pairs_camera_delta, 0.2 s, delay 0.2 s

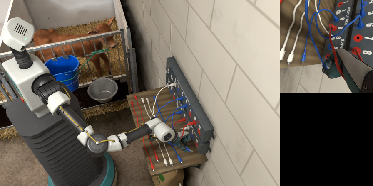R 245 296 1378, 53 80 28, 38 -52 77, 1, tips 15 36 124, 17 59 125, 7 45 63, -10 43 55, -22 42 50. Base. Camera 1350, -5 -67 -74

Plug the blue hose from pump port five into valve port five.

position x=+0 y=-5 z=-11 rotation rx=-0.5 ry=-2.6 rz=-0.2 grip=-1 thumb thumb_x=+4 thumb_y=+32 thumb_z=-16 index index_x=+5 index_y=-32 index_z=-17 middle middle_x=+0 middle_y=+0 middle_z=+0 ring ring_x=+0 ring_y=+0 ring_z=+0 little little_x=+0 little_y=+0 little_z=+0 | base forward=+0 left=+0 turn_left=+0.0
